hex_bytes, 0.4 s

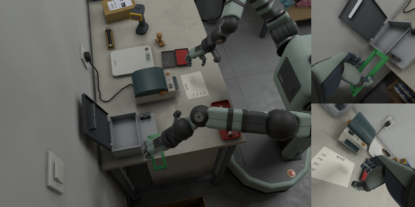R 113 1054 822, 8 100 0, -99 8 14, 46, tips 13 10 104, 17 69 105, 4 69 105, -11 69 102. L -72 976 369, 1 100 1, 99 -1 15, 43, tips 13 -12 104, 17 -68 105, 3 -68 105, -11 -67 102. Base. Camera 1153, -7 86 50, 100 8 0

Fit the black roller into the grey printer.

7F67FA7FF8008008006EA80080080080080080080080080080080080080980A7F8800800800A758008008008008008008008008008008008007124FB92F
